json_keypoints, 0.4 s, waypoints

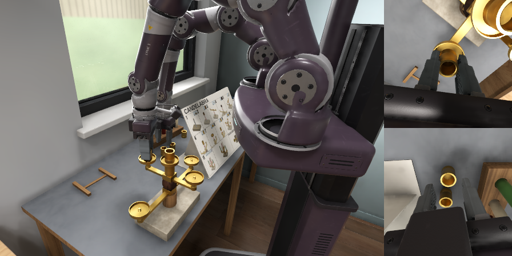R 422 -252 74, 0 0 -100, 95 -32 0, 44. L 405 43 199, 0 0 -100, -5 100 0, 28. Base. Camera 216 614 582, 8 -89 -44, -99 -12 5
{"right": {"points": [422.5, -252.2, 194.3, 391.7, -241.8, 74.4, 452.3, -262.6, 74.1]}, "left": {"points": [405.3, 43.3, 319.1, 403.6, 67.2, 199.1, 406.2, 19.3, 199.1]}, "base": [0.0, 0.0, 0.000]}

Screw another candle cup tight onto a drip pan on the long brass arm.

{"right": {"points": [422.2, -252.4, 194.2, 391.4, -242.0, 74.3, 451.9, -262.8, 74.1]}, "left": {"points": [404.1, 43.4, 319.5, 419.7, 55.4, 199.6, 389.3, 30.9, 199.5]}, "base": [0.0, -0.3, 0.001]}
